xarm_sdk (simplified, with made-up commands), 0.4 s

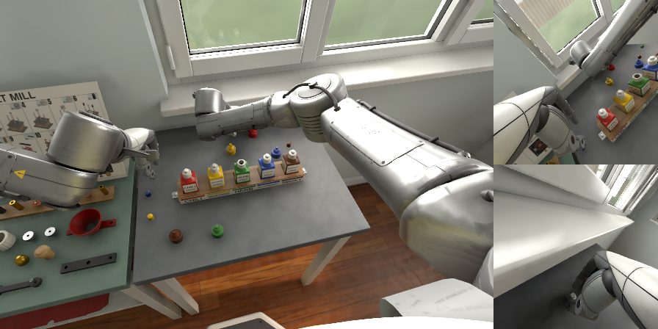R 794 -122 27, 16 6 -99, 38 -93 0, 10, tips 16 32 134, 16 70 135, 7 47 80, -11 43 72. L 539 121 190, 0 0 -100, -98 21 0, 13, tips 15 -30 134, 16 -71 135, 7 -47 80, -11 -44 71. Base. Head -13 51. Camera 131 -16 657, 61 -14 -78, -23 -97 0
right.set_servo_cartesian([794.2, -121.8, 27.4, 180.0, -9.6, 22.2])
right.set_gripper_position(82)
right.move_thumb(15.5, 32.0, 134.0)
right.move_index(16.3, 69.5, 135.4)
right.move_middle(7.1, 46.8, 79.6)
right.move_ring(-10.6, 43.4, 71.7)
left.set_servo_cartesian([538.5, 121.3, 189.7, 179.9, -0.2, -101.9])
left.set_gripper_position(103)
left.move_thumb(15.2, -30.2, 134.3)
left.move_index(16.1, -71.2, 135.4)
left.move_middle(7.2, -46.7, 79.9)
left.move_ring(-10.7, -43.5, 71.1)
base.move(0.0, 0.0, 0.0)
head.move(-13.1, 51.0)

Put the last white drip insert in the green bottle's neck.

right.set_servo_cartesian([794.6, -121.4, 23.4, 179.8, -9.8, 22.2])
right.set_gripper_position(41)
right.move_thumb(15.4, 35.1, 133.5)
right.move_index(16.7, 66.3, 134.9)
right.move_middle(6.6, 46.8, 79.9)
right.move_ring(-10.6, 43.5, 71.3)
left.set_servo_cartesian([538.3, 121.4, 189.7, 179.9, -0.3, -101.9])
left.set_gripper_position(105)
left.move_thumb(15.3, -30.0, 134.3)
left.move_index(16.7, -70.5, 135.8)
left.move_middle(7.1, -46.6, 79.9)
left.move_ring(-10.7, -43.5, 70.4)
base.move(0.0, -0.1, 0.0)
